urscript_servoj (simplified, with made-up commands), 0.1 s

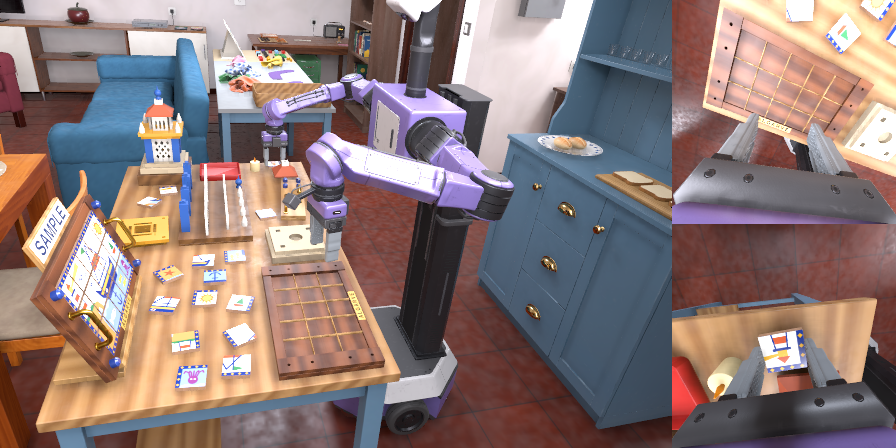R joints 136 93 30 107 -70 -92 -52, 408 -477 24, 0 0 -100, -100 -8 0, 55. L joints 128 91 64 108 -42 -126 -105, 418 463 192, 0 0 -100, 22 -98 0, 67. Torso joints 716. Base. Camera 636 1327 733, -24 -85 -48, -97 24 6
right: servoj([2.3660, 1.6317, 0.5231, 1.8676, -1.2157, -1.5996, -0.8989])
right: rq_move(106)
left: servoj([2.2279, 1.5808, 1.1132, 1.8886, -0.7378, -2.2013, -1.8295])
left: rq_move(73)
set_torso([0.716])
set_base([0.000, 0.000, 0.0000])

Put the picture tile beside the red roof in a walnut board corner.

right: servoj([2.4076, 1.6784, 0.6161, 1.9000, -1.1322, -1.7874, -0.8247])
right: rq_move(133)
left: servoj([2.2280, 1.5817, 1.1133, 1.8889, -0.7382, -2.2013, -1.8300])
